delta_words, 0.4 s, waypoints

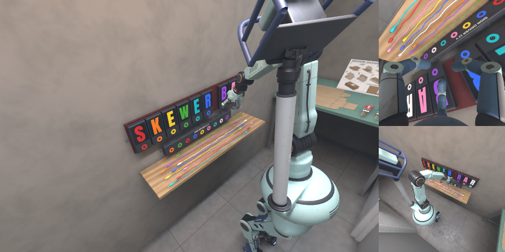R 201 577 1046, -27 87 42, -81 -44 39, 43, tips 0 -32 136, 24 14 132, -24 14 132. Base. Camera 1661, -6 56 83, 99 10 0

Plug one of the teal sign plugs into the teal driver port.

R right 3 down 23 away 17 tipaway 2 cw 15 tipleft 8 close 1t500503496i501500501m499500501 B500500500
